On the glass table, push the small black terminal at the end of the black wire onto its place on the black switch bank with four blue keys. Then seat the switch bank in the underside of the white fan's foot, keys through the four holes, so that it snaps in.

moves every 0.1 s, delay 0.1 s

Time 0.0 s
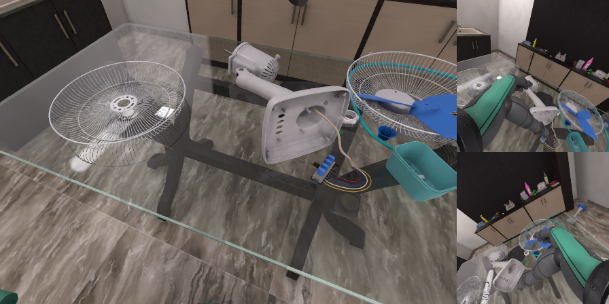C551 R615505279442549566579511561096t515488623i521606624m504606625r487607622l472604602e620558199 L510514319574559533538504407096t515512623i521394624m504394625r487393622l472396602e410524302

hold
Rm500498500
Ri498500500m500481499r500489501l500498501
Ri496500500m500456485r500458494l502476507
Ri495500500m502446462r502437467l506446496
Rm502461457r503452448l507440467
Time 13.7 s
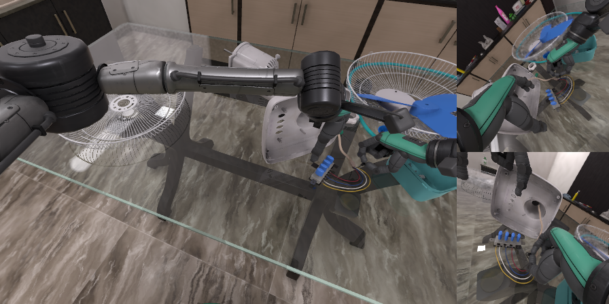C551 R584621335460591506459476588000t517537607i519552608m507545562r490543556l478541551e607578229 L553593331502600500436501423084t515502625i524403626m506403625r490460566l478461560e448540311

L520542515
L517535514e522514493
L512527511
L508517508
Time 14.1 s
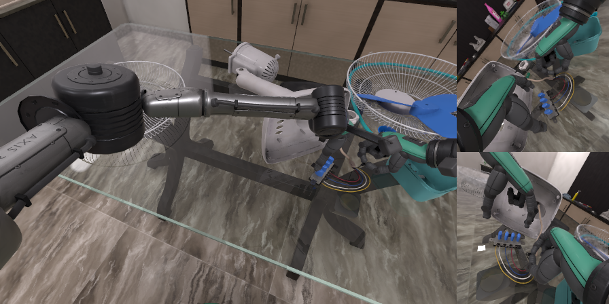C551 R584621335460591506459476588000t517537607i519552608m507545562r490543556l478541551e607578229 L561610337500600500433500425084t515502625i524403626m506403625r490460566l478461560e459547308

L503509503
hold
hold
hold
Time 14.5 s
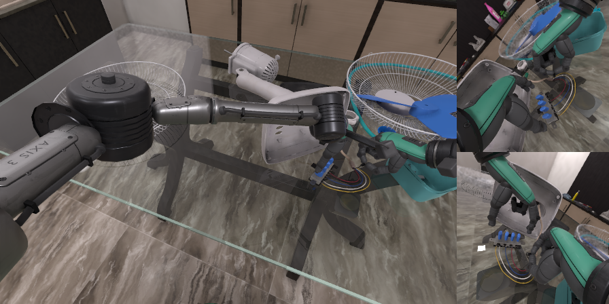C551 R584621335460591506459476588000t517537607i519552608m507545562r490543556l478541551e607578229 L562614339500600500434500425084t515502625i524403626m506403625r490460566l478461560e462550307

hold
R498502500500497497500 L491496495
R497505501500493493500 L482492490
R496506501499491491500 L479489488
R495506501499491490500 L479490488
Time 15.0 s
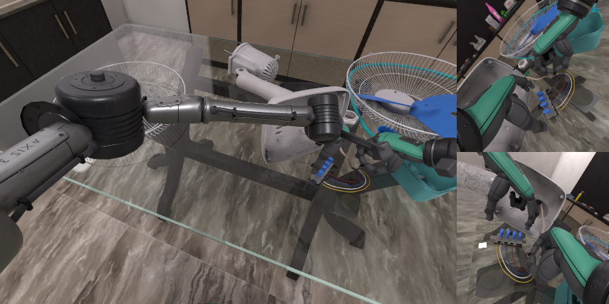C551 R582626338464593504451478584000t517537607i519552608m507545562r490543556l478541551e608582235 L557616339500600501436501423084t515502625i524403626m506403625r490460566l478461560e457553308

R495507501500491489500 L483492490
R496507502500491489500 L488495493
R496508501500491490500 L494497496
R496508501500491490500
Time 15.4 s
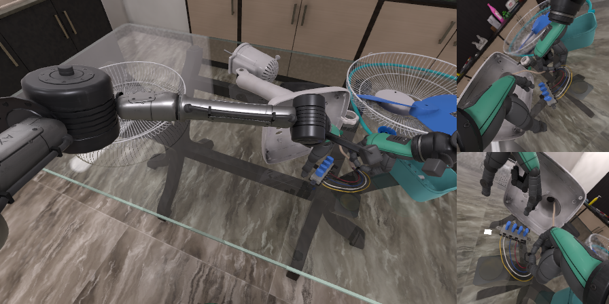C551 R582626336479598500439487578000t517537607i519552608m507545562r490543556l478541551e606577236 L551609333501600501434501425084t515502625i524403626m506403625r490460566l478461560e449548309

R496511501500492491500
R496514501500493492500
R496514501500496495500
R498511500500498498500 L500500500
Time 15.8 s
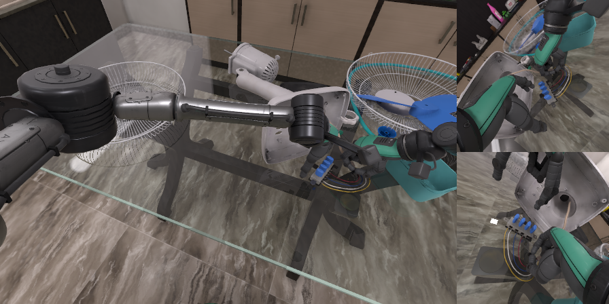C551 R581631336493600498429496570000t517537607i519552608m507545562r490543556l478541551e605577240 L551609332501600500434501425084t515502625i524403626m506403625r490460566l478461560e449548309

R499506500
hold
hold
Ri502489493
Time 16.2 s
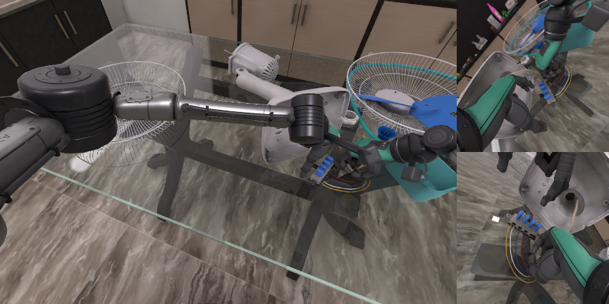C551 R580634337495600498427498569000t517537607i519552608m507545562r490543556l478541551e604577241 L551609332500600500434501425084t515502625i524403626m506403625r490460566l478461560e449548309

Rt501509495i501494495m500500502r500499502l500500501
Rt501502498i500502498m500498507r500499504l501498503
Rt500497500i499508500m500498509r500497507l501498507
Rt500495500i499508500m500500505r500498507
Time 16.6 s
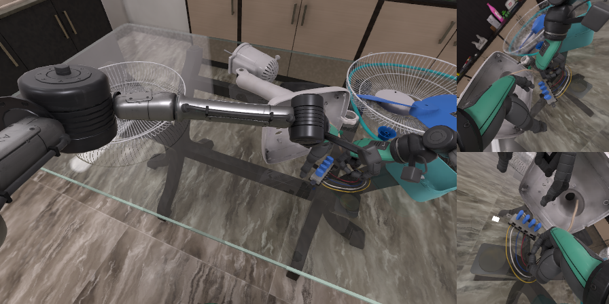C551 R580634337495600498427498569000t518537606i519553608m507544565r490542558l478541553e604577241 L551609332500600500434501425084t515502625i524403626m506403625r490460566l478461560e449548309

Rm500500502
Rt500498500m500500502l500500502
Rm500500503r500500502
hold
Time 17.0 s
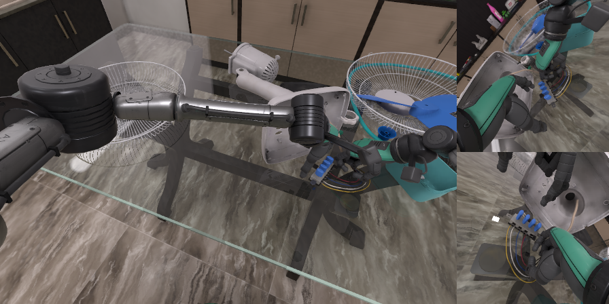C551 R580634337495600498428498569004t517533606i518561608m507543571r490540565l479539559e604577241 L551609332500600500434501425084t515502625i524403626m506403625r490460566l478461560e449548309

Rm500500502
R500500499
R499500499
R497500498
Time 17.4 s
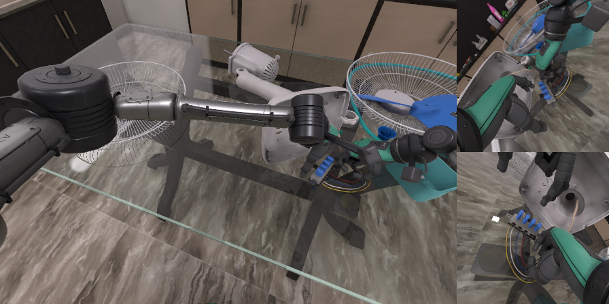C551 R580634336495600498427498569004t518533606i518561608m507543574r490540566l478539559e604577240 L551609332500600500434501425084t515502625i524403626m506403625r490460566l478461560e449548309

hold
hold
R500499500
hold
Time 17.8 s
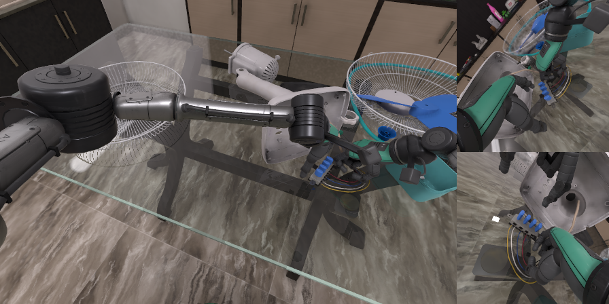C551 R579634336494600498428498569004t518533606i518561608m507543574r490540566l478539559e604578240 L551609332500600500434501425084t515502625i524403626m506403625r490460566l478461560e449548309

hold
hold
R500498498500498499500
R500497496500495499500
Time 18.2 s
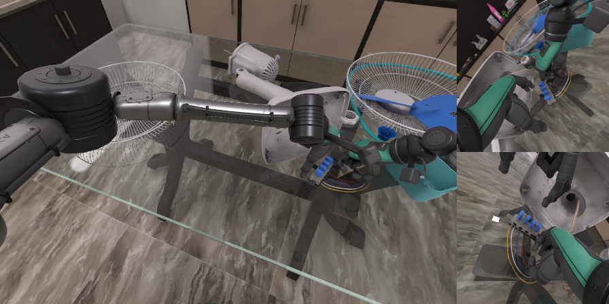C551 R579634336494600498428498569004t518533606i518561608m507543574r490540566l478539559e604578240 L551609332500600500434501425084t515502625i524403626m506403625r490460566l478461560e449548309

R498498494500492500500
R496500494500491501500
R497502496500494500500
R499502499
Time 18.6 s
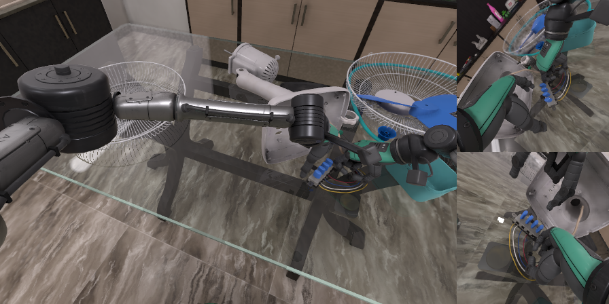C551 R579634334495600497421498561004t518533606i518561608m507543574r490540566l478539559e604577240 L551609332500600500434501425084t515502625i524403626m506403625r490460566l478461560e449548309

R499502500
hold
R500500499
hold
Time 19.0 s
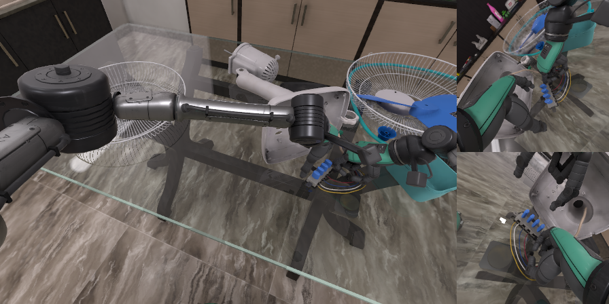C551 R578634334496600497420498559004t518533606i518561608m507543574r490540566l478539559e604577241 L551609332500600500434501425084t515502625i524403626m506403625r490460566l478461560e449548309

hold
hold
R499499500496503496500
R497498500493506491500
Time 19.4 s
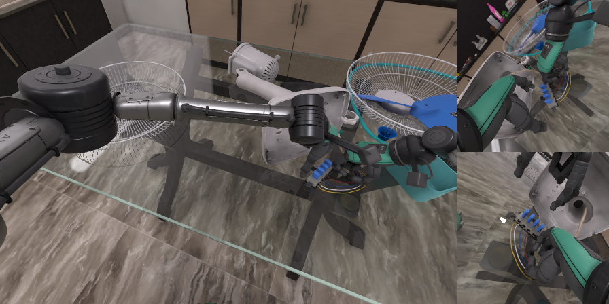C551 R578634333496600497420498560004t518533606i518561608m507543574r490540566l478539559e604577240 L551609332500600500434501425084t515502625i524403626m506403625r490460566l478461560e449548309

R497498500492507489500
R497500499493506489500
R498500499495504493500
hold
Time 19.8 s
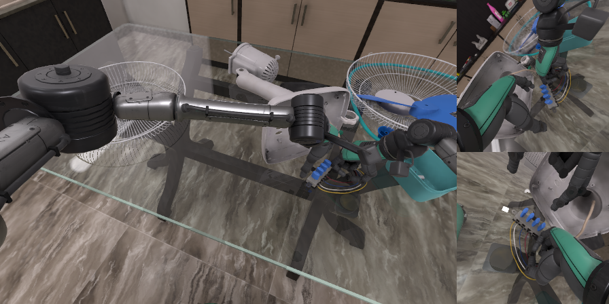C551 R578634333509599486426516566004t518533606i518561608m507543574r490540566l478539559e604576244 L551609332500600500434501425084t515502625i524403626m506403625r490460566l478461560e449548309

hold
Rt500503500i500497500
Rt500505500i501495500
hold
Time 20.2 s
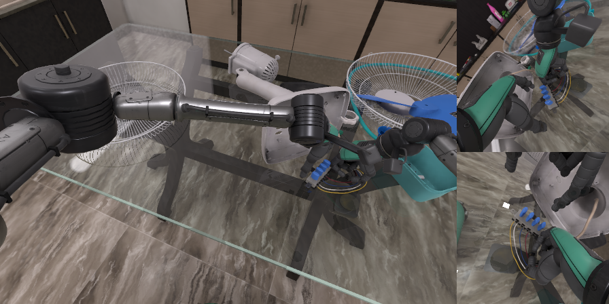C551 R578634333511598484428519567003t518533606i518561608m507543574r490540566l478539559e603575244 L551609332500600500434501425084t515502625i524403626m506403625r490460566l478461560e449548309

Ri501495500
Ri500495500
Rt500501500i500495500
Rt500498499i500499499
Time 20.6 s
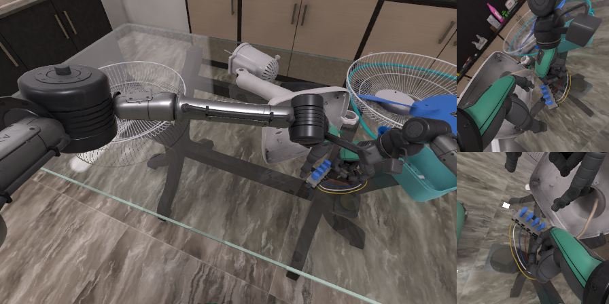C551 R578634333511598484428519567000t518537606i519554608m507543574r490540566l478539559e603575244 L551609332500600500434501425084t515502625i524403626m506403625r490460566l478461560e449548309

Rt501502498i501497498m500500499r500501498l500500499
Rt501504497i501497497m500500497r500500497l501500497
Rt501506497i501495497r500500497
Rm500500497r500500497l501500497
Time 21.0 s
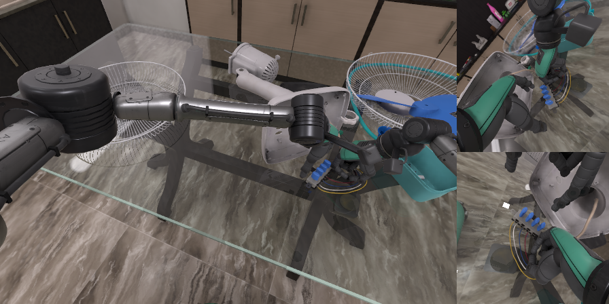C551 R578634333511598484428519567000t518536606i519553607m507543573r490540565l479539558e603575244 L551609332500600500434501425084t515502625i524403626m506403625r490460566l478461560e449548309

Rt501507497i501494497m500500497r500500497
Rm500500497r500500497l500500498
Rt501508496i501493496m500500497r500500497l500500498
Rm500500497l500501498
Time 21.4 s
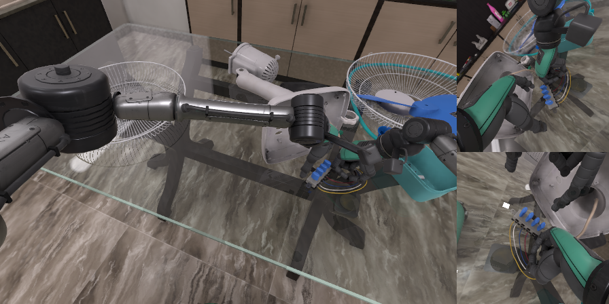C551 R578634333511598484428519567000t518537606i519553608m507543569r490540561l479539555e603575244 L551609332500600500434501425084t515502625i524403626m506403625r490460566l478461560e449548309

Rm500500497r500501497l500501498
R500498500501500501500t501511495i502491495m500501498r500501499
R502493499504502502500t501511494i502490494r500502500l500501500
R504489499506504504500t501512493i502489493m500501501l500500501
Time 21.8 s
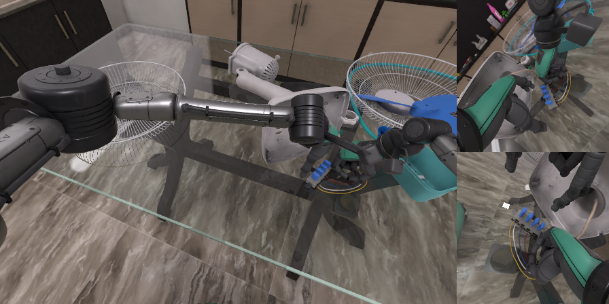C551 R578634333510598484428518567000t518537606i519553608m507544565r490541558l479540552e604575244 L551609332500600500434501425084t515502625i524403626m506403625r490460566l478461560e449548309

R505486498506506507500t501513493i502488493
R507485499505507510500t501513492i502488492r499500501
R507490501502507513500
R506494502499506515500t502514491i502487491 L501500500
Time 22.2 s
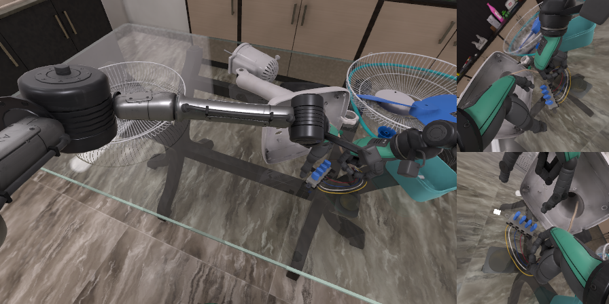C551 R580628333500600492432505574000t517537606i520553608m507545566r490542559l478540553e607575238 L551609332500600500434501425084t515502625i524403626m506403625r490460566l478461560e449548309

R506495502498506516500 L502502501500501500500
R506495502498506516500t503516490i503486490 L504504502500503500500
R507496501497507515500 L506505502500504501500
R507496501497507515500t503517489i503485489r500500499 L508505501500504500500
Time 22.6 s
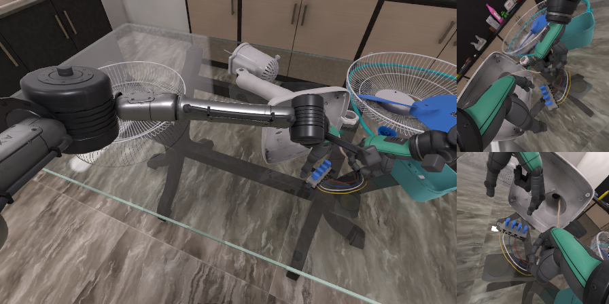C551 R581626333476597492440492580000t517537606i519553608m507545566r490542559l478540553e606576237 L552610333500600500432501426084t515502625i524403626m506403625r490460566l478461560e450548309

R506496502498506516500 L509506501500504500500e508499500
R506496502498506516500t503518488i503484488m500500499 L509507503500504500500
R506496501498506515500 L509507503500505500500
R505496501498505513500t503519487i504483487r500501499l501501499 L507507502500505500500
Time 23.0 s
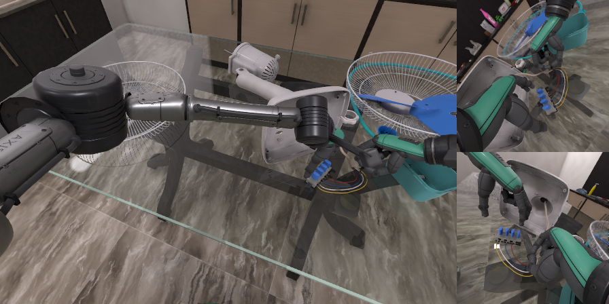C551 R583624334453588492451482586000t517537607i519553608m507545566r490542559l478540553e604578238 L556613334500600500428500431084t515502625i524403626m506403625r490460566l478461560e454548309

R504497501499504510500 L506505501500504500500
R503498500499503507500t503520486i504482486m500500499 L504503501
L502501501
R500499500500501501500t504521485i505481485r500500499l500500499
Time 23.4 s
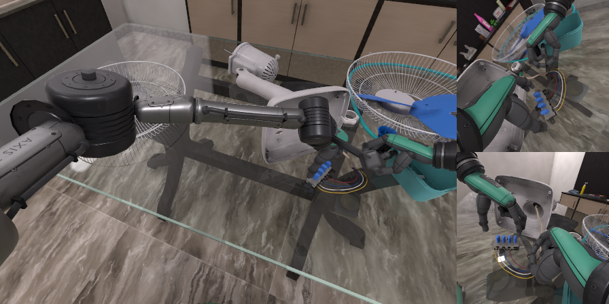C551 R585622335439579494460476589000t517537607i519553608m507545565r490543558l479541552e603579238 L558615334499600500424500435084t515502625i524403626m506403625r490460566l478461560e456549308

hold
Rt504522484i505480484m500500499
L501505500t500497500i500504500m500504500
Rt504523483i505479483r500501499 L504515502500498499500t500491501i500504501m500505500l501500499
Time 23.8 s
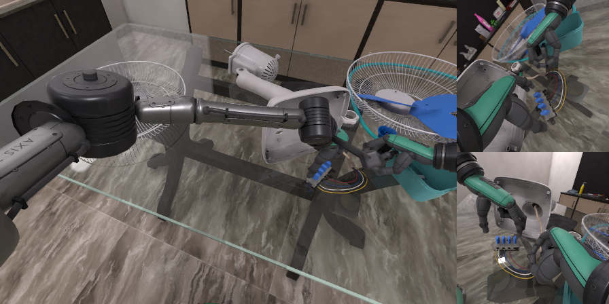C551 R585622335438578494461476589000t517537607i519553608m507545564r490542557l478541552e603579238 L558615334500600500424500435084t515502625i524403626m506403625r490460566l478461560e456549308

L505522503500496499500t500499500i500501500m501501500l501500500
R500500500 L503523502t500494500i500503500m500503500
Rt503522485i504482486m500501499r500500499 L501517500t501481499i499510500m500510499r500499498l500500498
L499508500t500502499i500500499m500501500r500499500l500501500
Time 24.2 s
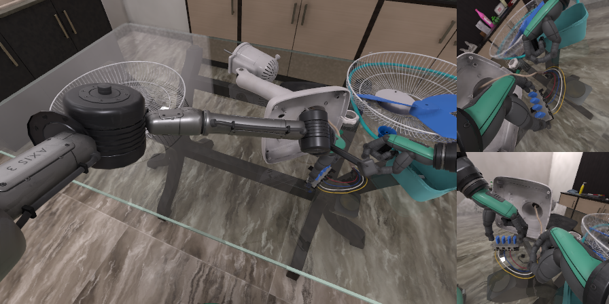C551 R585622335438579494461476589000t518541605i520549606m507545564r490543556l478541551e603579238 L560623335500600500426500432075t515497625i524407626m506407625r490460566l479461559e459554306

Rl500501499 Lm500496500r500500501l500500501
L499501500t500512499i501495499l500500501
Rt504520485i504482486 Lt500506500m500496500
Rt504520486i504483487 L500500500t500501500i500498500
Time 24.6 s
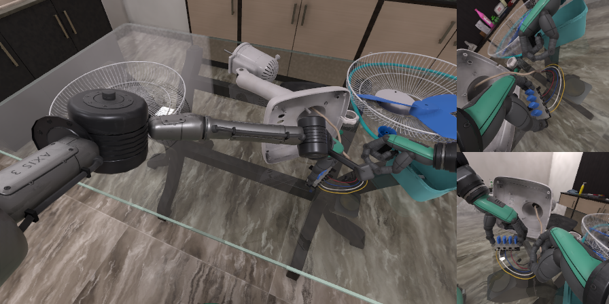C551 R585622335438579494461476589000t517542605i520550606m507546563r490543556l478542551e603579238 L560625335501600500426501432076t515498624i524407625m506408625r490460566l479461560e460555306

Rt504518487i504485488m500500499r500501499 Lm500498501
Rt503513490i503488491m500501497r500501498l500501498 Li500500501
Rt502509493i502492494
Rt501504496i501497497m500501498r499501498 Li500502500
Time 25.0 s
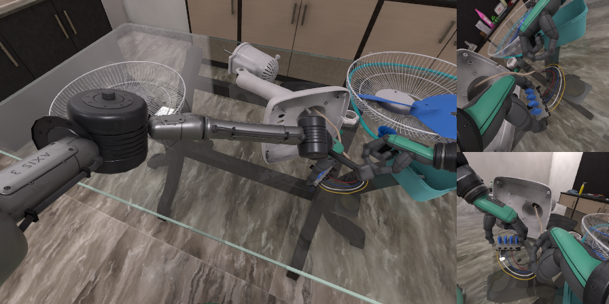C551 R585622335438579494461476589000t517541605i520549606m507546561r490544555l478543550e603579238 L560625335501600500427501432079t515500624i524405625m506406625r490460566l479461559e460555306

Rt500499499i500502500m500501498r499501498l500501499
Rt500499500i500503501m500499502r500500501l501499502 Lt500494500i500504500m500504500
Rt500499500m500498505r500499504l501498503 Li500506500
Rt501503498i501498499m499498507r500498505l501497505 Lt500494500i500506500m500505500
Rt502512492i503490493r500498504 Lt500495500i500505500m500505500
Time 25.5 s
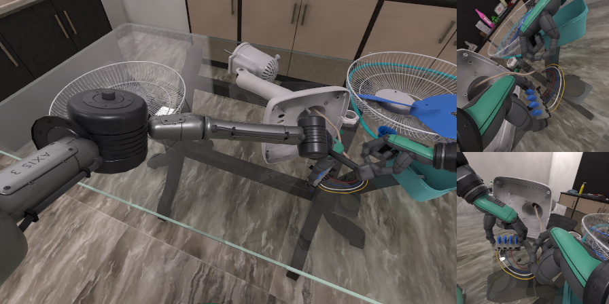C551 R585622335438579494461476589000t517539605i520552606m507545562r490543555l478542550e603579238 L560625335501600500427501432071t515495624i524409625m506409625r490460566l479461559e460555306

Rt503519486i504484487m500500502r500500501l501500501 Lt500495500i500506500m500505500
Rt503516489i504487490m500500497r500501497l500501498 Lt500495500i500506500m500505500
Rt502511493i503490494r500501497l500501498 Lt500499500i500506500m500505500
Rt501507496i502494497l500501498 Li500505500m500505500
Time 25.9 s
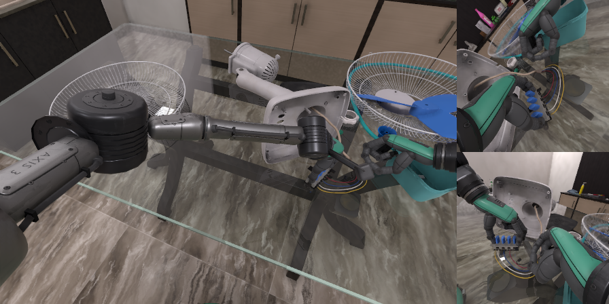C551 R585622335438579494461476589000t517540604i520551605m506544565r490542558l478541552e603579238 L560625335501600500427501432062t515492624i524416625m506413625r490460566l479461559e460555306

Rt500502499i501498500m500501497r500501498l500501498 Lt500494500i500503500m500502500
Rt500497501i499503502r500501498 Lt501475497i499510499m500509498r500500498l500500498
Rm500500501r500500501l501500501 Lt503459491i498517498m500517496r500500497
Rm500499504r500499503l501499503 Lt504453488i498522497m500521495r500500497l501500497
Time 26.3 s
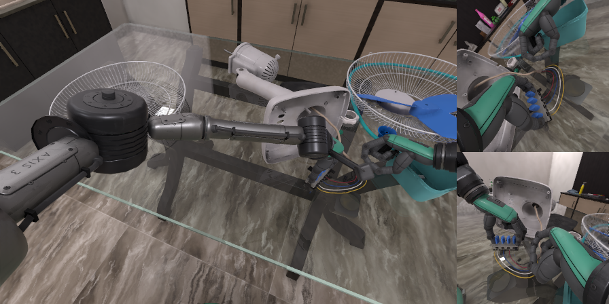C551 R585622335438579494461476589000t517540605i521551606m506545561r490543555l478542550e603579238 L560625335501600500427501432060t515492624i524418625m506415625r490460566l479461559e460555306

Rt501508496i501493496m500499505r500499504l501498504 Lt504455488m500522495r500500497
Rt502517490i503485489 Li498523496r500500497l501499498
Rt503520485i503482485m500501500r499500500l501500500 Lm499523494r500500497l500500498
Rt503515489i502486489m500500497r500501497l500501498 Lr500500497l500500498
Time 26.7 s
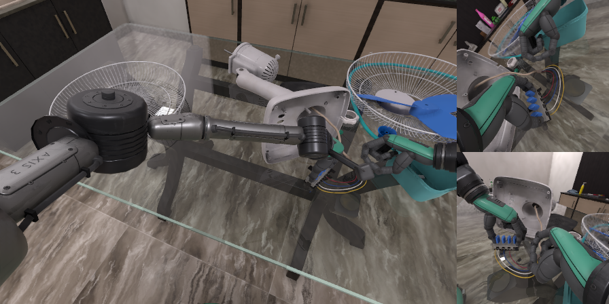C551 R585622335438579494461476589000t517541604i522550606m506544566r490542559l479540554e603579238 L560625335501600500427501432059t514489624i524417626m507414626r490460562l479460556e460555306

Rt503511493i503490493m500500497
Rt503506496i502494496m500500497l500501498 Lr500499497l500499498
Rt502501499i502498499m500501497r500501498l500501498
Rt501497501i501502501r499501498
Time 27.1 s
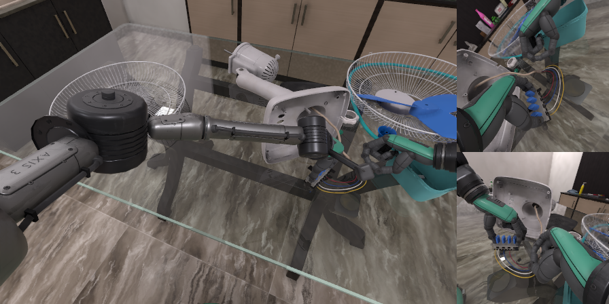C551 R585622335438579494461476589000t516541604i519551606m506545563r490543556l478542551e603579238 L560625335501600500426501432059t514489624i524417626m506414626r491460559l479460553e460555306

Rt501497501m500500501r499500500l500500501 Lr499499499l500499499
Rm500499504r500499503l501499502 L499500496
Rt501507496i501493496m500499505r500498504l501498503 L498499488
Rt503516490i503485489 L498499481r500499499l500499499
